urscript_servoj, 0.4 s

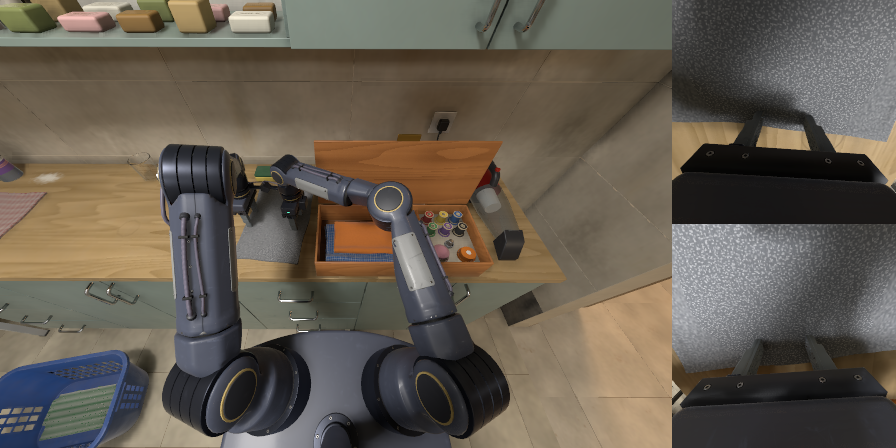R joints -18 82 49 47 -65 84 -24, 549 142 18, 0 0 -100, 99 -15 0, 61. L joints -14 51 -42 76 15 56 -115, 562 306 18, 0 0 -100, -100 7 0, 58. Torso joints 505. Base. Head 0 53. Camera 49 1 651, 60 0 -80, 0 -100 0
servoj([-0.3117, 1.4312, 0.8497, 0.8243, -1.1398, 1.4634, -0.4210]) # right
rq_move(113) # right
servoj([-0.2501, 0.8988, -0.7311, 1.3313, 0.2545, 0.9785, -2.0143]) # left
rq_move(120) # left
set_torso([0.505])
set_base([0.000, 0.000, 0.0000])
set_head([0.0014, 0.9188])

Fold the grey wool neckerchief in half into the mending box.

servoj([-0.3111, 1.4366, 0.8469, 0.8215, -1.1399, 1.4602, -0.4231]) # right
rq_move(120) # right
servoj([-0.2478, 0.9018, -0.7293, 1.3320, 0.2554, 0.9742, -2.0145]) # left
